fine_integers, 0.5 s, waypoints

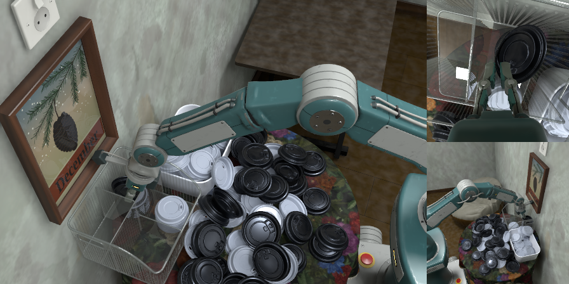R 734 47 101, 34 4 -94, 4 -100 -3, 6. Base. Camera 427 650 1121, 11 -61 -79, -98 -18 -1
73370,4651,10129,-30611,-567,-5404,598,0,0,0

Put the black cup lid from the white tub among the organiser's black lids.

73337,4607,12074,-30605,-568,-5409,1400,-3,2,-1
